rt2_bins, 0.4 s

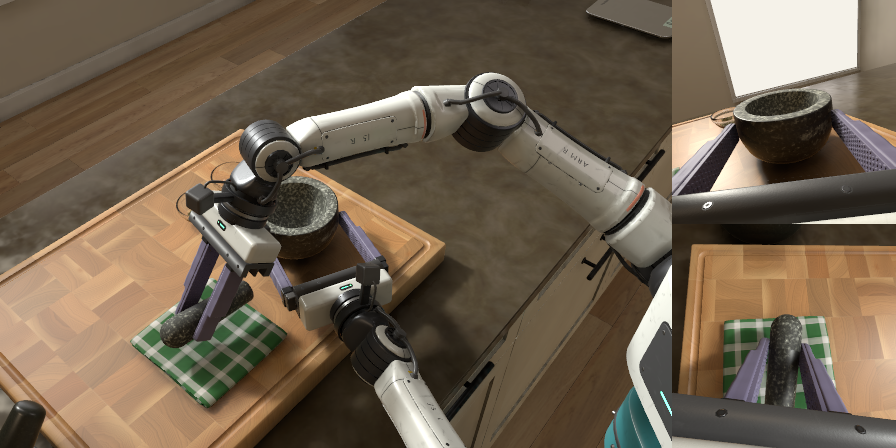R 689 -235 97, 45 29 -84, 55 -83 0, 39. L 535 -391 93, 33 -94 -7, -94 -33 0, 120. Camera 541 314 796, -5 -72 -70, -100 8 0

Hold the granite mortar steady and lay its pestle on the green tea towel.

0 127 128 122 128 128 128 198 128 128 128 128 128 128 19
